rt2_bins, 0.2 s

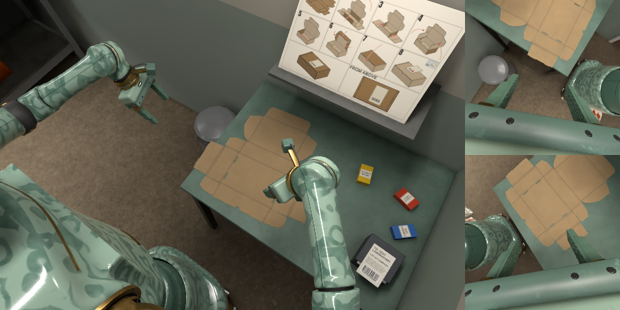R 479 -216 901, 13 40 -91, 94 -35 -2, 80. L 483 218 904, 14 -39 -91, -94 -35 0, 80. Base. Camera 195 -341 1669, 33 32 -89, 58 -81 -8

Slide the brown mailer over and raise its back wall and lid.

0 128 127 114 128 128 128 70 128 128 113 128 128 128 70 128 128 128
